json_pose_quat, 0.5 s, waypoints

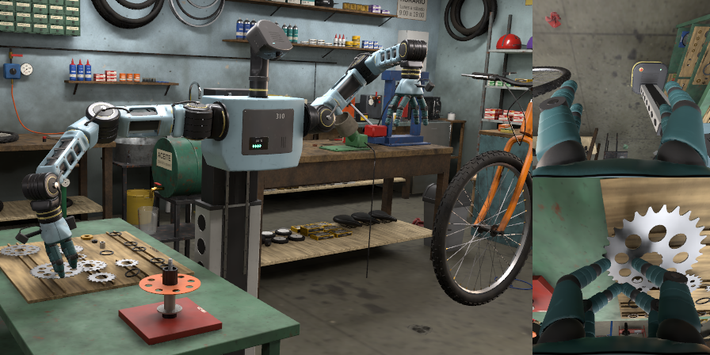R 191 -666 73, 1 26 -97, -100 4 0, 26, tips 19 -21 131, 19 21 131, -19 6 127, -19 -6 126. L 352 367 445, 0 0 -100, 0 -100 0, 112, tips 19 66 131, 19 -66 131, -19 -66 131, -19 66 131. Base. Camera 1720 -1132 595, -81 57 -17, 57 82 4
{"right": {"position": [0.191, -0.666, 0.073], "rotation": [0.092, -0.687, 0.715, 0.092], "gripper": 0.026, "thumb": [0.019, -0.021, 0.131], "index": [0.019, 0.021, 0.131], "middle": [-0.019, 0.006, 0.127], "ring": [-0.019, -0.006, 0.126]}, "left": {"position": [0.352, 0.367, 0.445], "rotation": [0.000, -1.000, 0.000, 0.001], "gripper": 0.112, "thumb": [0.019, 0.066, 0.131], "index": [0.019, -0.066, 0.131], "middle": [-0.019, -0.066, 0.131], "ring": [-0.019, 0.066, 0.131]}, "base": [0.000, 0.000, 0.000]}

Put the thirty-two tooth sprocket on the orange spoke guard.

{"right": {"position": [0.356, -0.603, 0.174], "rotation": [0.145, -0.547, 0.817, 0.109], "gripper": 0.012, "thumb": [0.019, -0.006, 0.126], "index": [0.019, -0.001, 0.122], "middle": [-0.019, 0.000, 0.123], "ring": [-0.019, 0.000, 0.123]}, "left": {"position": [0.353, 0.368, 0.444], "rotation": [0.000, -1.000, 0.000, 0.000]}}
